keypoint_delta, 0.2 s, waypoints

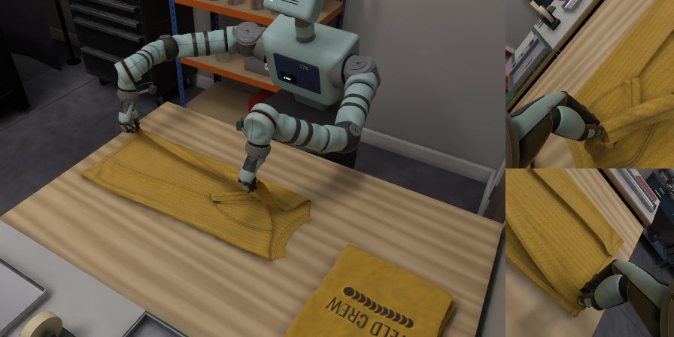R -392 875 1238, 18 93 31, -48 36 -80, 0, tips 13 30 106, 17 42 105, 6 43 106. L 3 824 903, 19 93 32, 47 -37 80, 0, tips 13 -31 105, 18 -42 105, 6 -41 105. Base. Camera 923, 0 65 76, 100 -1 0

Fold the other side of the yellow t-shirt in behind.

R495509494504497505504498505t504535482i498479489m498488493 L492520488502499501502500501t504466482i498520489m499509494 B500500500
